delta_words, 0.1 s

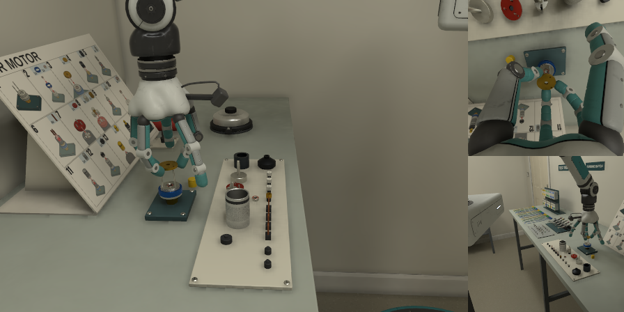R -122 276 628, 0 100 -1, -91 0 -42, 29, tips 0 -22 146, 89 -29 145, 13 18 146, -13 18 146, -95 -31 143. Camera 1212, -1 39 92, 100 3 0

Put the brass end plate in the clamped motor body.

R down 2 close 15t500505498i500500500m497496498r502497498l495499497
